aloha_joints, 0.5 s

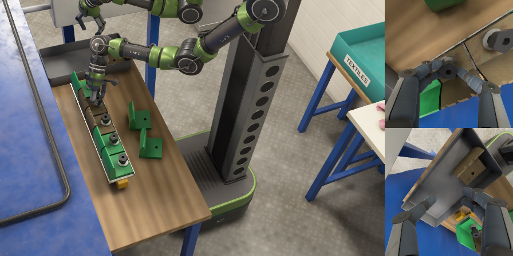R joints 22 -3 110 -14 -69 -159, 464 -400 1017, 0 0 -100, -75 67 0, 48, tips 0 -33 146, 12 33 147, -12 32 146. L joints -40 27 59 -40 -88 -85, 542 -74 954, 0 0 -100, 61 79 0, 26, tips 0 23 144, 12 -20 146, -12 -20 146. Torso joints 816. Base. Camera 872 1172 2438, -33 -52 -79, -91 41 11
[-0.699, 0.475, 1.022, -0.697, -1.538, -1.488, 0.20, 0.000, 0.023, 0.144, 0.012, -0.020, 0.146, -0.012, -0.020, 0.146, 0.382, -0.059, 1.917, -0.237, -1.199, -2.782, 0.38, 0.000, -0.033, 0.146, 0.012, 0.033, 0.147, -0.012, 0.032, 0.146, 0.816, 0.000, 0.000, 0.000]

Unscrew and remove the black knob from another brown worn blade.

[-0.681, 0.625, 0.772, -0.592, -1.782, -1.013, 0.09, 0.000, 0.000, 0.135, 0.012, -0.002, 0.140, -0.012, -0.003, 0.140, 0.381, -0.060, 1.918, -0.237, -1.199, -2.782, 0.38, 0.000, -0.034, 0.146, 0.012, 0.033, 0.146, -0.012, 0.032, 0.146, 0.816, 0.000, 0.000, 0.000]
